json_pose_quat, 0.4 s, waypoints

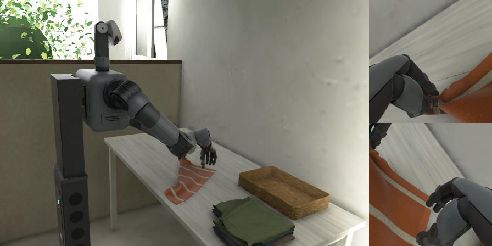R 612 -61 875, -3 -2 -100, 88 48 -4, 50, tips 17 14 124, 27 80 125, 6 80 125, -16 80 121. L 595 160 848, 0 0 -100, -94 -35 0, 0, tips 14 -36 123, 23 -47 124, 6 -52 127, -13 -47 121. Base. Camera -339 -1333 1548, 51 82 -27, 85 -52 4
{"right": {"position": [0.612, -0.061, 0.875], "rotation": [0.010, -0.511, -0.859, 0.015], "gripper": 0.050, "thumb": [0.017, 0.014, 0.124], "index": [0.027, 0.080, 0.125], "middle": [0.006, 0.080, 0.125], "ring": [-0.016, 0.080, 0.121]}, "left": {"position": [0.595, 0.160, 0.848], "rotation": [0.002, 0.823, -0.568, 0.000], "gripper": 0.000, "thumb": [0.014, -0.036, 0.123], "index": [0.023, -0.047, 0.124], "middle": [0.006, -0.052, 0.127], "ring": [-0.013, -0.047, 0.121]}, "base": [0.000, 0.000, 0.000]}

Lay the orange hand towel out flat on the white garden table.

{"right": {"position": [0.681, -0.019, 0.850], "rotation": [0.009, -0.499, -0.866, 0.021], "thumb": [0.017, 0.013, 0.124], "ring": [-0.015, 0.080, 0.121]}, "left": {"thumb": [0.022, -0.073, 0.104], "index": [0.022, -0.026, 0.113], "middle": [0.006, -0.036, 0.118], "ring": [-0.012, -0.047, 0.121]}}
